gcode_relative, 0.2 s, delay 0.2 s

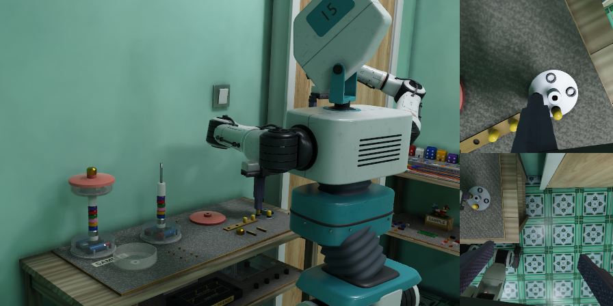R 417 -319 318, 0 0 -100, 0 -100 0, 128. L 487 -76 48, 1 0 -100, -17 -98 0, 0. Base. Camera -855 1060 621, 78 -58 -21, -59 -81 3

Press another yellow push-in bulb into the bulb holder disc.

T2 G91 G1 X0.0 Y0.2 Z7.5
